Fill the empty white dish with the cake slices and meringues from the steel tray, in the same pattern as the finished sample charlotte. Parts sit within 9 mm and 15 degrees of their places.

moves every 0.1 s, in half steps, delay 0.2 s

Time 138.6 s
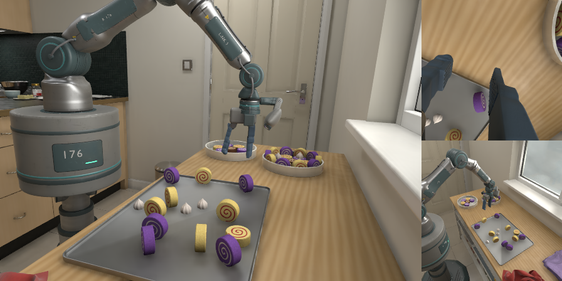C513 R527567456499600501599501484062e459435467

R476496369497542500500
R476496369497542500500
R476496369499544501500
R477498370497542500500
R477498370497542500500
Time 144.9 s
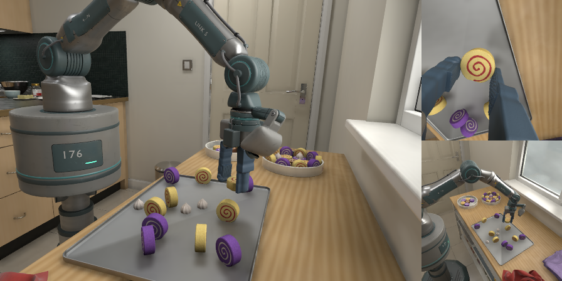C513 R517566399499600500563500422050e452442437

R513496629503466500500
R513496629501466501500
R513498629501466501500
R514496630503466500500
R514498630503468500500
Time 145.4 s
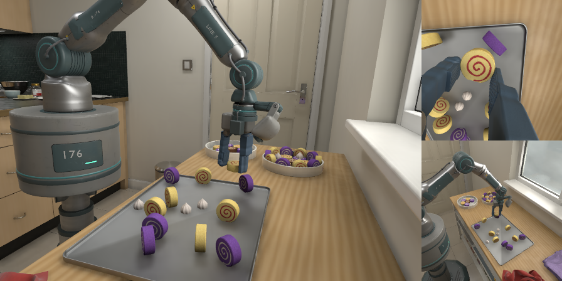C513 R520566432499600499584500445050e455435455

R514496627501468499500
R514496627501466499500
R514496627501466499500
R514498630501466501500
R514498630501466501500
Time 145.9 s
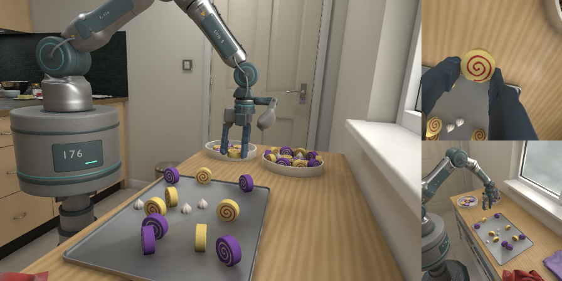C513 R524566465500600499596500473050e458433473

R514498630503466500500
R513498629501468499500
R514508627501468499500
R514518624501468499500
R512524610503470500500
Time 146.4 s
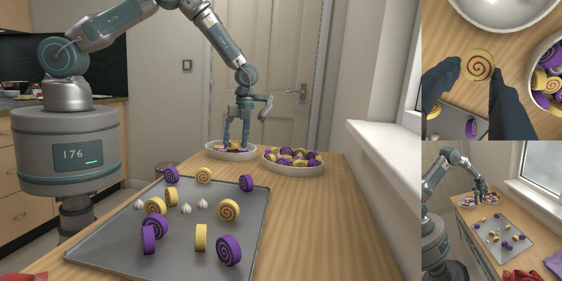C513 R528567499499600499600501502050e460436492

R509522590503476500500
R504516564501484499500
R501510541501490499500
R501500521501494499500
hold
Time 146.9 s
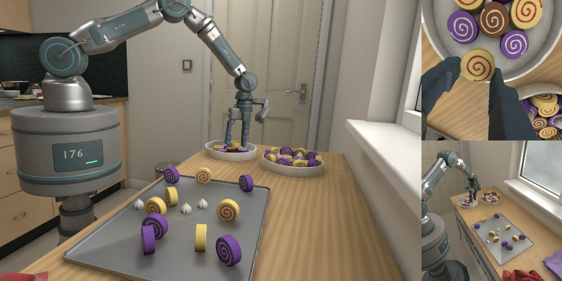C513 R531573520499600499598501522050e462443503

hold
hold
hold
R497512497
R499526496
R499536499
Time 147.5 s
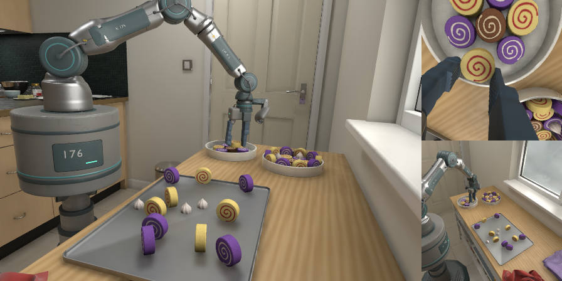C513 R531573521500600500597500523050e463444504

R500534500
R497528503
R497518503
R496512504
R496508504
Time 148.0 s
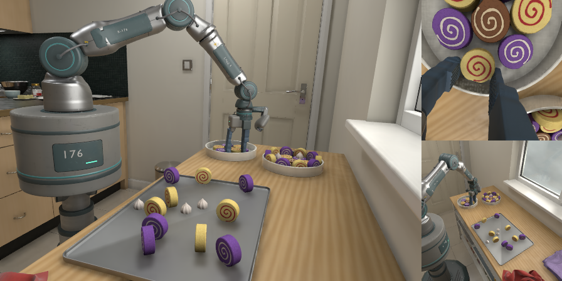C513 R531582520499600500597501523050e465450504

R496502504
R497498503500500500507
hold
hold
hold
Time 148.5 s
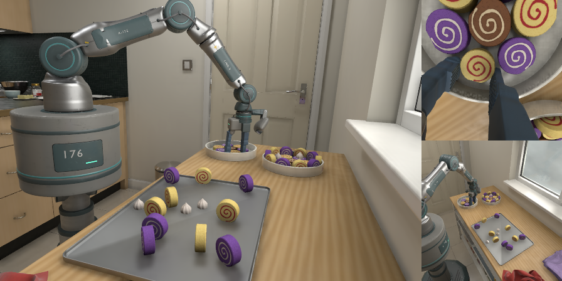C513 R531583521499600500597501523057e466451505

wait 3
R499494501
R501488501
R501462501
R499438499
R494426494
R489436483
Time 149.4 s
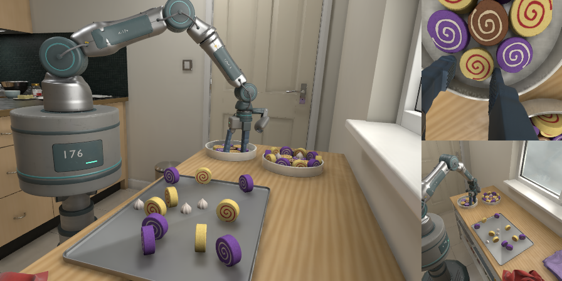C513 R532579521500600500597500523057e464446504

R483452463
R474470441500498500500
R464484414
R457494393500498500474
R453498380499498501500
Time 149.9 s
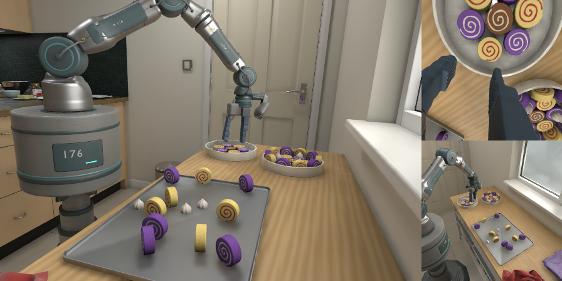C513 R528567512500600500597500523057e459435497

R452498378499496501500
R450498380
R452496381
R452496381499498501500
R452496381499496501500
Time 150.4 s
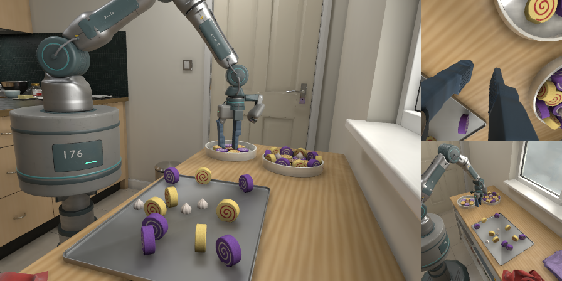C513 R516567481500600501597500525031e455428479

R450498380
R450498380497498500500
R450498380497498500500
R452498381499496501500
R453496380
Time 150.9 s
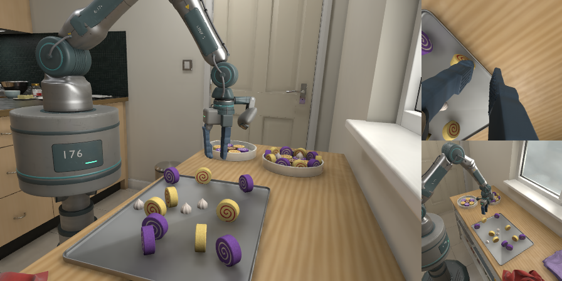C513 R505567450500600501596500528031e449424461

R453498380
R450498380497498500500
R450498380499496499500
R452496378
R453498380499498501500
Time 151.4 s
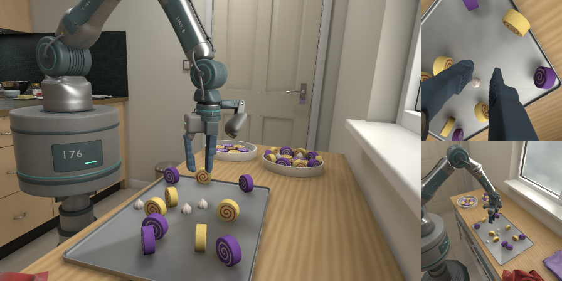C513 R493567419499600501595500530031e442425443

R452498381499498501500
R452496381499496501500
R450498380
R453500383497498500500
R459500397497498500500
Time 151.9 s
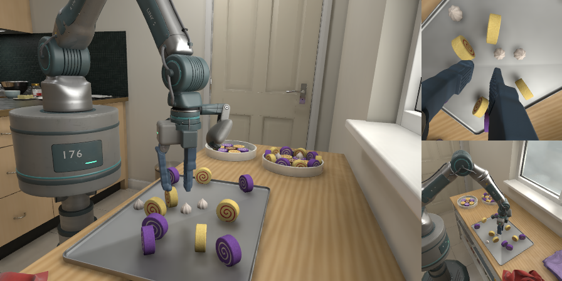C513 R481566388499600502594500533031e434430426

R467498417
R476498442
R483500463
R491498483
hold
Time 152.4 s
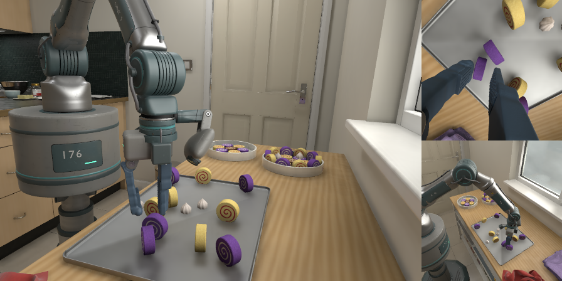C513 R473567365499600501594500534031e429435416

hold
R500498503500498500500
hold
R499498501500500500500
R499500501
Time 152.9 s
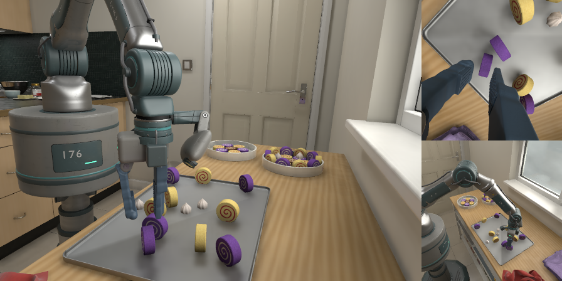C513 R472567364499600501594500535031e429435416

R499510501
R500522500500498500500
R500532497
R500534497500498500500
R497530500
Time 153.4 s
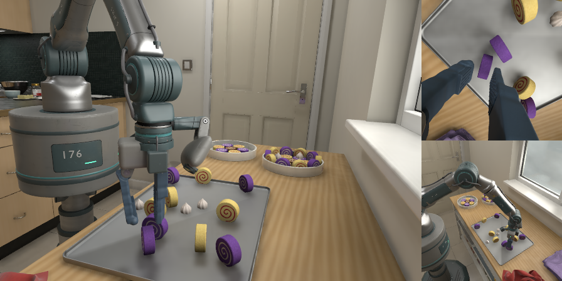C513 R473572364499600501594501535031e430438415

R494522500499498499500
R492514500
R492508500500500500491
R494502497
R496500499
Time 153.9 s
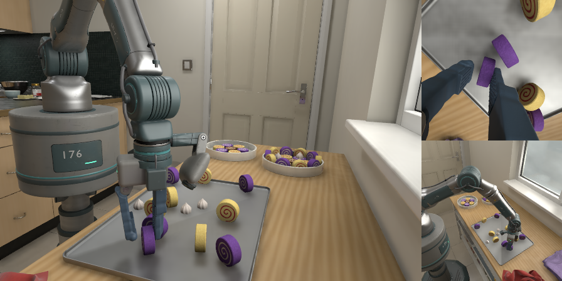C513 R472578363499600501593500536031e431442413

hold
hold
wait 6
R500498503
hold
hold
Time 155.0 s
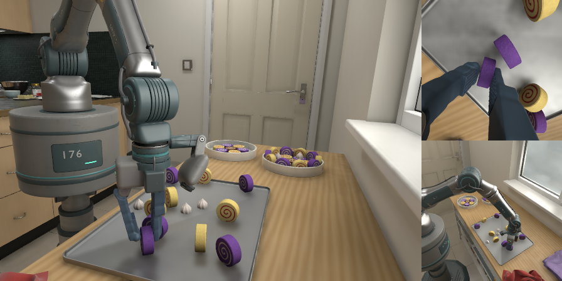C513 R471578363499600501593501536022e431442412

hold
R499498501499500499497
hold
R499496501500500500500
hold
hold
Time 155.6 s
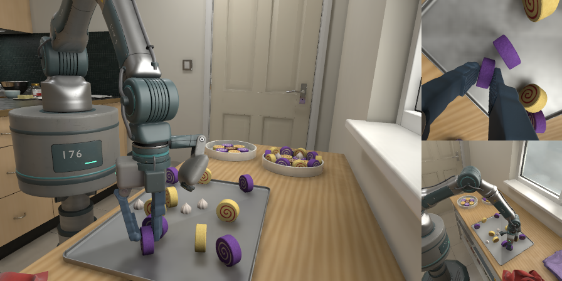C513 R471578363499600501593500536022e431442413

R499498501500500500497
hold
hold
hold
R497488500
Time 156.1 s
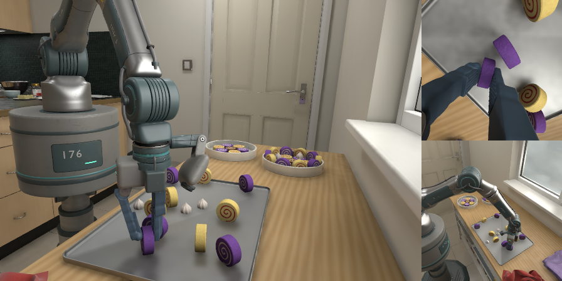C513 R471578363499600501593501536019e431442413

R497478500
R499458501
R500442503
R499428501
R497428503
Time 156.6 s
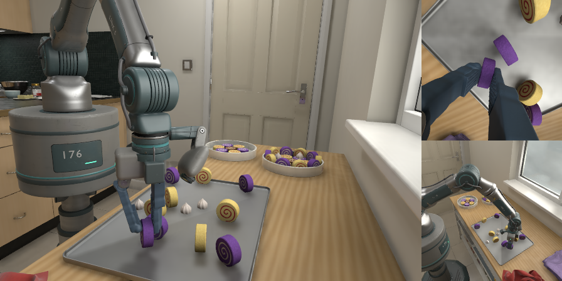C513 R472571363499600501593500536019e429437415

R500448508
R503472520
R507490541
R511494565
R517498596
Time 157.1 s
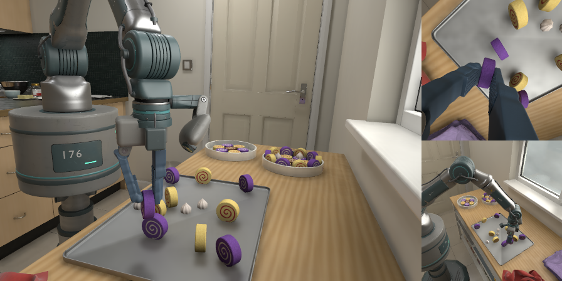C513 R472560367499600501593500536019e427430420

R521498617500502500500
R521498629
R521498631
R523498630
R523498630501502499500
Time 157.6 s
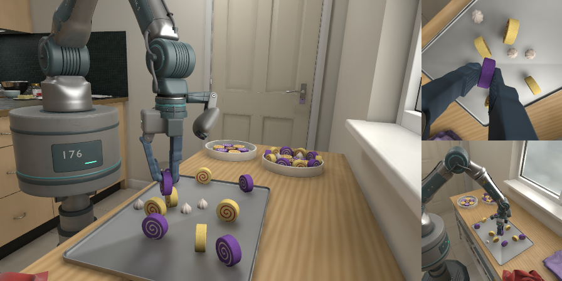C513 R477560396499600500594501535019e431421435

R521498629
R521496629
R521496629
R521498629
R523498630503502500500
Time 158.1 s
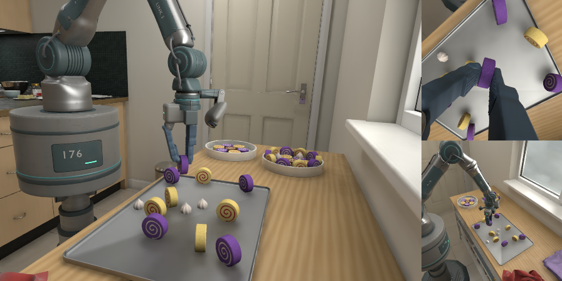C513 R483560429499600500594501534019e436415452

R523498630
R523496630
R520498630501500499500
R521498631
R523498630501502499500
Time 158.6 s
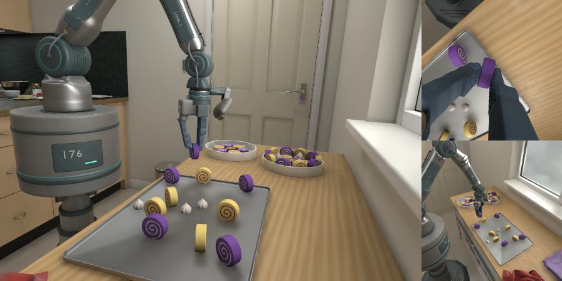C513 R489560463499600499594501533019e440413471

R523498630
R523498630
R523496630
R523498630503502500500
R523508630
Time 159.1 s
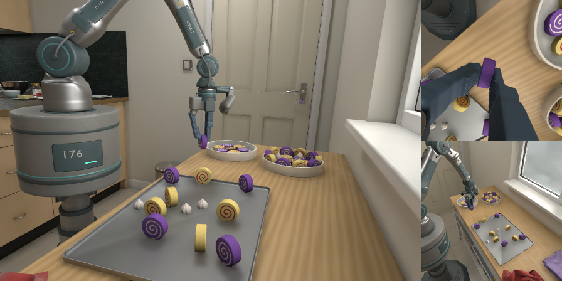C513 R495560496500600499595501532019e443415490

R523520627
R520524613
R517522593
R511516565
R507510541
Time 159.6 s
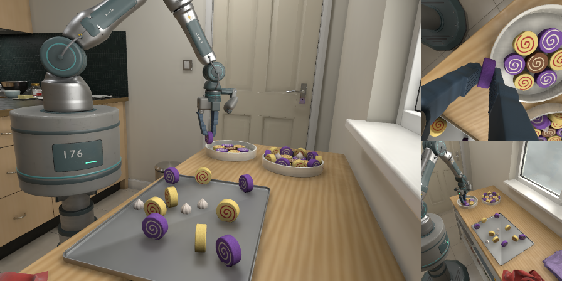C513 R500565526499600499595501531019e446423507

R504504521
hold
hold
hold
R497496500
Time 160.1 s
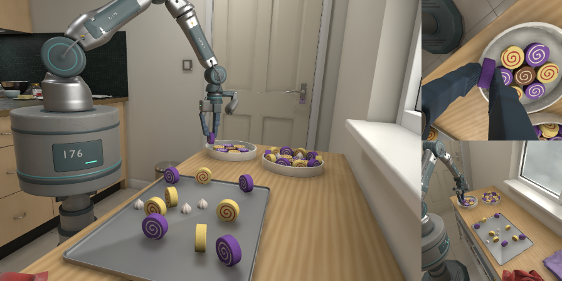C513 R501566531499600500595501531019e448425510

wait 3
R497508497
R497522497
R499532499
R500532500
R499526501
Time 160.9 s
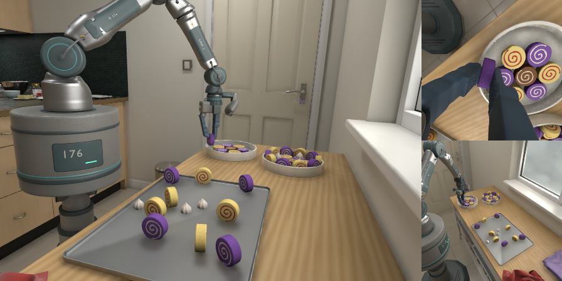C513 R501570531499600500595501531019e450428511

R497520500
R497514500
R497510500
R499506501
R497504500
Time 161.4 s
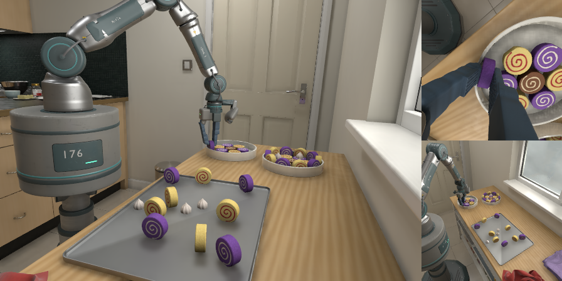C513 R501576531499600500595501531019e452432512

hold
R497498500500502500507
hold
hold
hold
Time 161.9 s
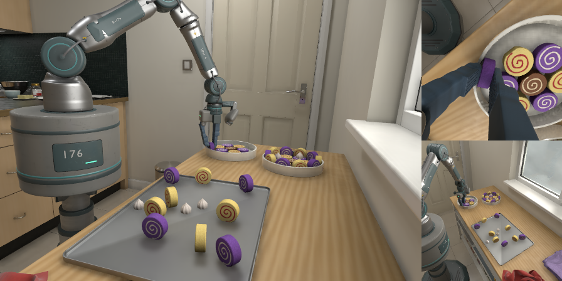C513 R501577531499600500595501531023e453432512

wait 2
R500496500
R501490501
R501468501
R500448500
R497448492
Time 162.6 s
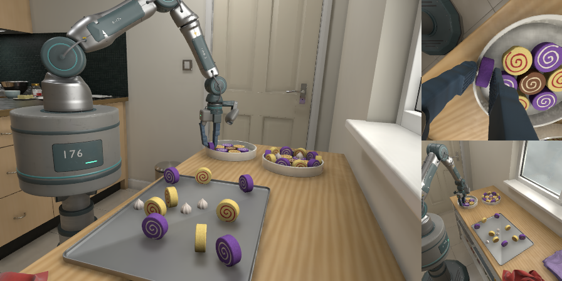C513 R502575531499600500595501531026e452431512

R497464480500498500500
R500480460
R501486436500496500500
R500492404500494500500
R501496380500492500504
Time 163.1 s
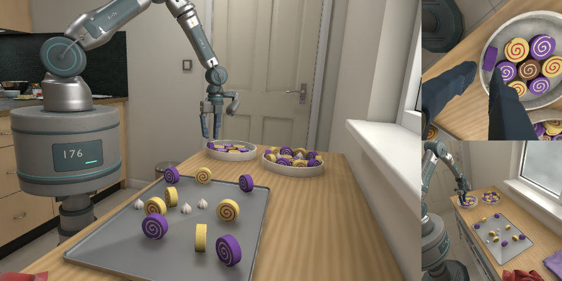C513 R502567523500600500595500532026e449425506

R503498370499494501500
R504498368497494500500
R501498368497492500500
R503496367499492499500
R503496367499492499500
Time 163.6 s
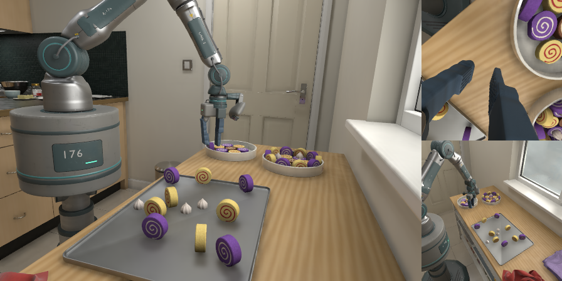C513 R504567491499600501592501538030e450423487

R503498367497494500500
R504498368497494500500
R504498368497492500500
R503496367499492499500
R503498367499492501500
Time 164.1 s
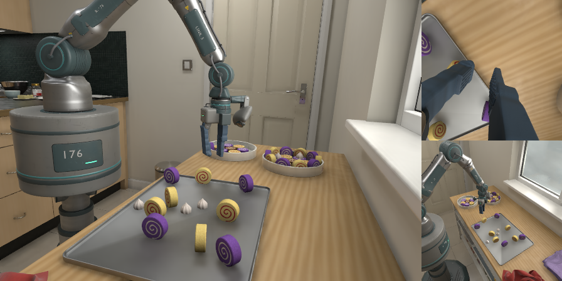C513 R505566456499600501590500544030e450424467

R503498367499494501500
R504498368497494500500
R504496368499492499500
R504496368499492499500
R503498367499494499500
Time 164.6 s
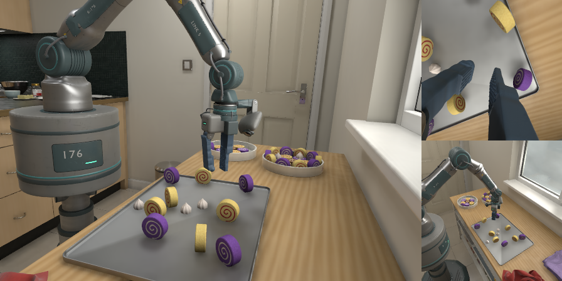C513 R507566422499600501587500550030e449430448

R501498368497494500500
R503496370497492500500
R503496370497492500500
R504498368499494499500
R501500371499494499500
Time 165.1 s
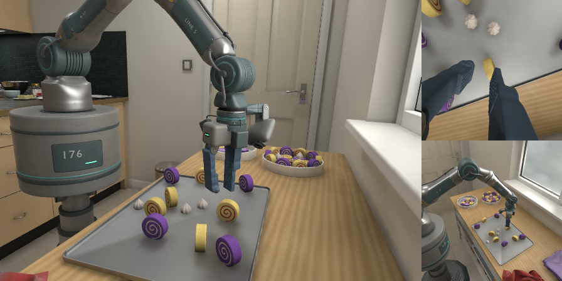C513 R509566388499600501583500556030e448442430

R501502388499494499500
R501500408499494499500
R501500436
R500498460497498500500
R499498482
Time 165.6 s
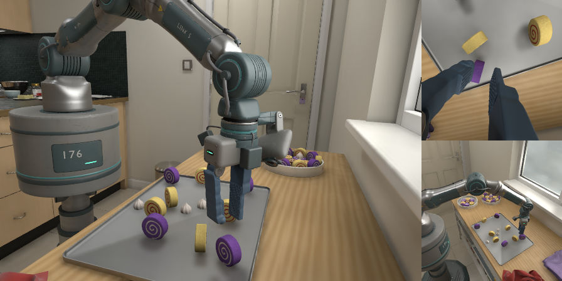C513 R510567361499600502580500560030e447459417

hold
hold
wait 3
R499498501
hold
R497498503
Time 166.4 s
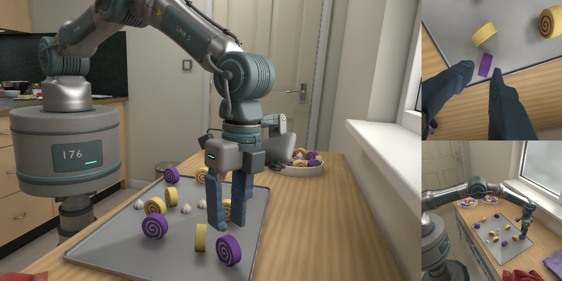C513 R510567359499600500580501560030e447461416

hold
hold
hold
R497510500
R497522497
R497532497
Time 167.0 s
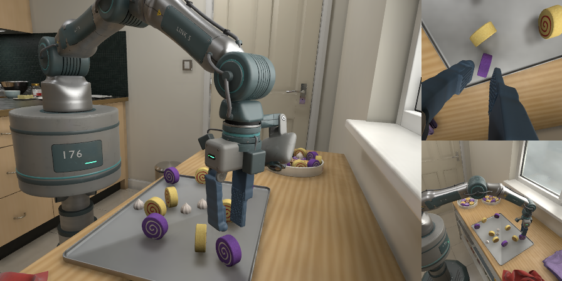C513 R510568359499600500580501560030e447461416

R499532496
R496530499
R494522497
R492512497
R492506497500500500492
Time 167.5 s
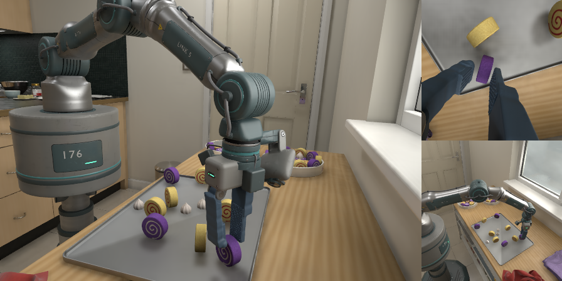C513 R510576358499600500580501560030e448468415

R493502499
hold
hold
hold
hold
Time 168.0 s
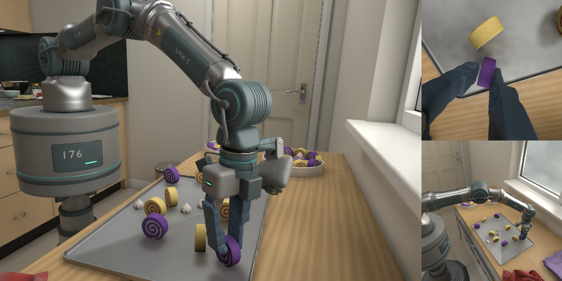C513 R509578357499600501580501560022e447468414

hold
hold
R497496500499500499497
hold
hold
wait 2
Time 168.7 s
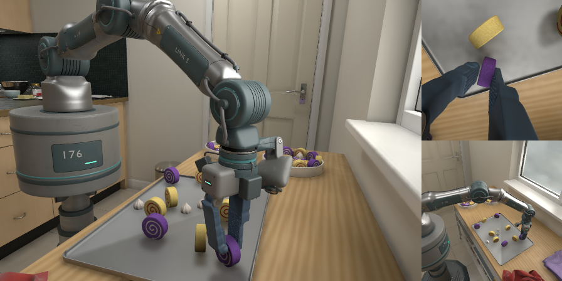C513 R509578357499600500580501560022e447468414

hold
hold
R497490503
R497478503
R497458503
R497442503
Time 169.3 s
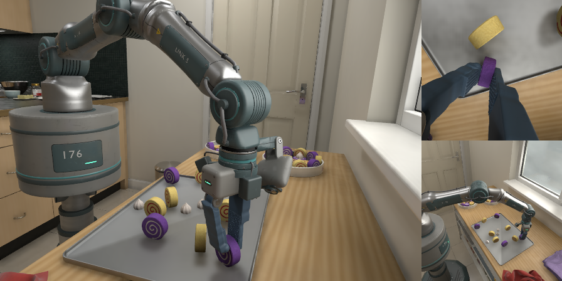C513 R509577357499600500580501560019e447466415

R497428508
R497426520503498500500
R500446542503494500500
R504470566500488500500
R507490598500484500500
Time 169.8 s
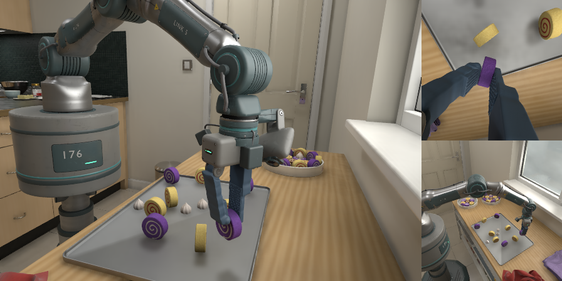C513 R509562360500600500579500561019e445454418

R509494622500480500500
R507498634501478501500
R507496634501478501500
R509496633501478501500
R509496633500478500500
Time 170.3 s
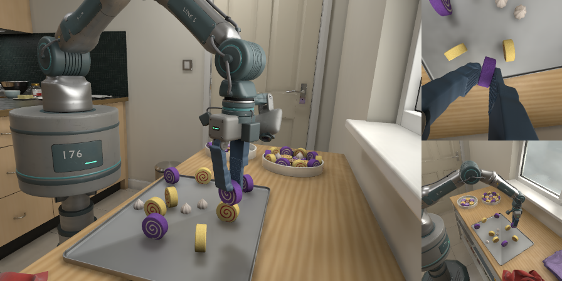C513 R511560388499600500568501573019e447438434

R509498633501478499500
R509498633503478500500
R509498633501478501500
R509496633500478500500
R507496634501478499500
